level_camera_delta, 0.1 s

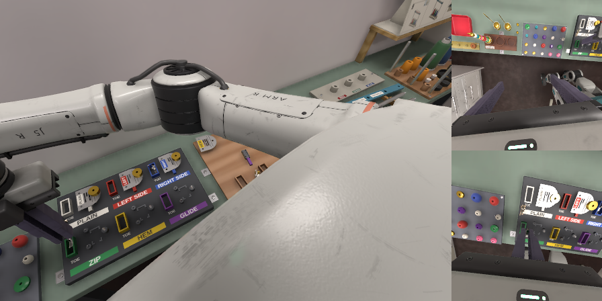R -326 443 136, 6 100 -7, 85 -1 52, 8. L -504 206 -144, 0 100 0, 74 0 67, 128. Base. Head -42 52. Camera 510, 0 79 61, 100 0 0

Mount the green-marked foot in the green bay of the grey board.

R487514495499500501498 L500500500500500500500 B500500500
